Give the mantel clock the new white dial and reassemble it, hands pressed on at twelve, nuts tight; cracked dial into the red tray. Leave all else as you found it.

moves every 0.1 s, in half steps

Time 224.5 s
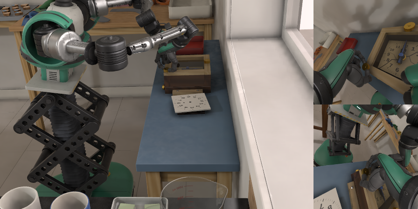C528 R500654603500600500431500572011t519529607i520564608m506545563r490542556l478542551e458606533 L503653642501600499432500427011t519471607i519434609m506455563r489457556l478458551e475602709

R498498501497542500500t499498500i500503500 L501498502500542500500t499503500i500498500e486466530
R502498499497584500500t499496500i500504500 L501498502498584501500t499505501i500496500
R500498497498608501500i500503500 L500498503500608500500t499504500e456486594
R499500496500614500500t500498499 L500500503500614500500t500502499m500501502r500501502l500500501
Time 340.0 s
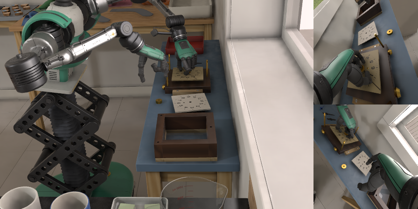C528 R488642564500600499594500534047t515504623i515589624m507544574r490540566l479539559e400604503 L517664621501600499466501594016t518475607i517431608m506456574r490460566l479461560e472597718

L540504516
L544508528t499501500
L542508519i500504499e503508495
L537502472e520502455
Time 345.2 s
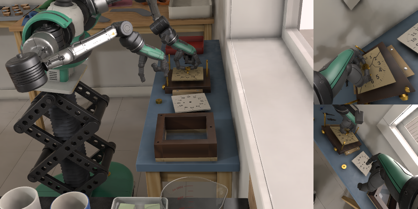C528 R489642565500600499594500534047t515504623i515589624m507544574r490540566l479539559e400605503 L521661621500600500400500500008t518469606i518437608m506455563r490457556l478458551e476592702

L500496500
hold
hold
L500478500
L498454501
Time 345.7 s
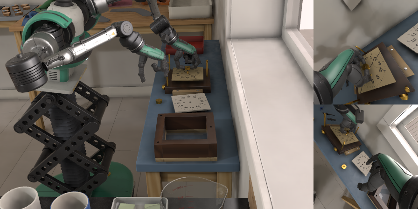C528 R489642565500600499594500534047t515504623i515589624m507544574r490540566l479539559e400605503 L521659620500600500400500500008t518469606i518437608m506455564r490457556l478458551e476592702

L495430512500504500500
L490424529500512500500i500505498r499500501l500500501e479464544
L483444561500522500500t499498499m500500501e467476579
L475474589500532500500e452496608
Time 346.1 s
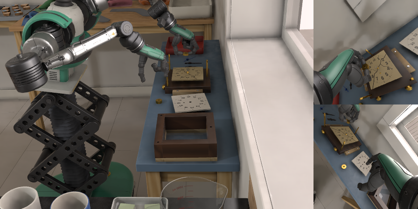C528 R489642564500600499594500534047t515504623i515589624m507544574r490540566l479539559e400605503 L519646627501600500400501509008t518469606i518437608m506455564r490457557l478458552e472586712

L471494602498536501500e440514621
L469498604498538501500t500497499i501506498e429524617
L470502601501538502500t500498499i501505498m500500499e419530609
L471508600501538502500e412534597
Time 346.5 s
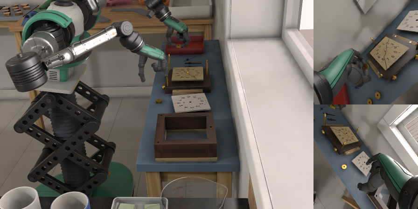C528 R489642565500600499594500534047t515504623i515589624m507544574r490540566l479539559e400605503 L513645649501600500406501535008t518470606i518437608m506455564r489457557l478458552e457590737

L472524597500536500500t500497498i501506497e412538584
L473542593500534500500t500497499i501505498
L475556586501532502500
L476562583501530502500t500498499i501504498m500500501
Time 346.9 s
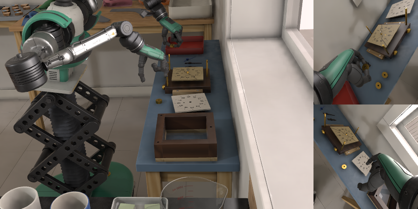C528 R489642565500600499594500534047t515504623i515589624m507544574r490540566l479539559e400605503 L508653668501600500418501557008t518470606i518437608m506455564r489457557l478458552e439599752

L477564582500530500500r500500501
L477564579500530500500i501505498
L480560569501526502500t500497498i501506497
L484556555501522502500t500497499i501505498m500500499r500500499
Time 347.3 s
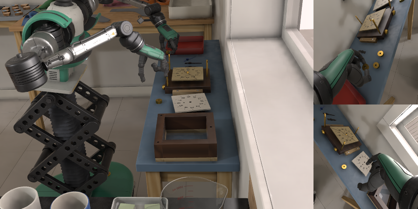C528 R489642565500600499594500534047t515504623i515589624m507544574r490540566l479539559e400605503 L503666684501600500431501573008t518470606i518437608m506455564r490457558l478458552e425606758

L491550533t499498499
L496544514500506500500m500501500
L497534503m500500501r500500501
L500524500t500498499
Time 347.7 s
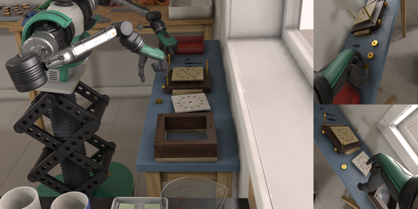C528 R489642565500600499594500534047t515504623i515589624m507544574r490540566l479539559e400605503 L502676689500600499436501577008t517470606i518437608m506456564r490457557l478458552e423607758

L500512500502500499500
L500504500
Ll501501501
Lt500497499r500500499l501500500
Lm500500499
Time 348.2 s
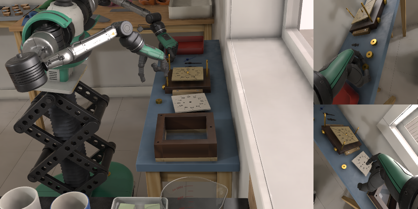C528 R489642565500600499594500534047t515504623i515589624m507544574r490540566l479539559e400605503 L502677689501600500436501577009t518470606i518437608m506455565r490457558l478459552e423607758

R500498500 L500500500t500499500i500502500m500500499l500500499
Lt500501500i500499500m500500501r500500501
L500498500t500501500m500500501r500500501
R500498500 Lt500502499i500498500
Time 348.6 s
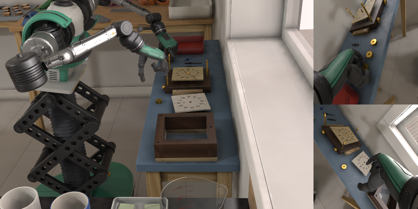C528 R489641565500600499594500534047t515504623i515589624m507544574r490540566l479539559e400605503 L502677689501600500436500577010t518471607i518436608m506455565r490458558l478459552e423607758

Lt500503500i500497500
R506498500503502500500 L502496499t499506501i499494500m500500501r500500501l500500501
R528502502508516501500 L500478494500498500500t498510501i498489500m500501505r500500502l500500503
R556506505518532503500 L503458485498494501500t497514505i497486504m500501507r500503504l500501503
